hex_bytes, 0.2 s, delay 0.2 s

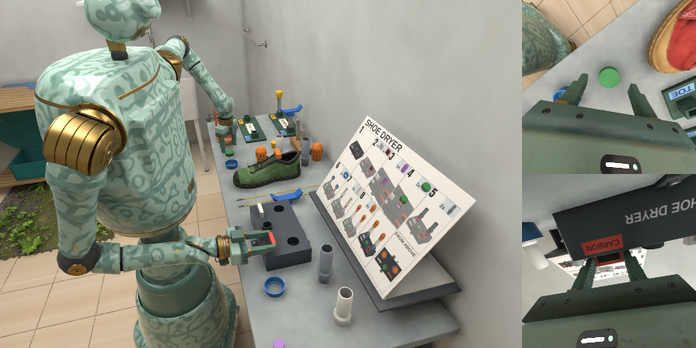R -11 692 658, 97 11 23, -24 0 97, 49. L -187 726 1299, -1 100 1, 54 0 84, 73. Base. Camera 772, -3 57 82, 100 5 0

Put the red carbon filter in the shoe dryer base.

800800800800800800A5780080080080080080056B800800800
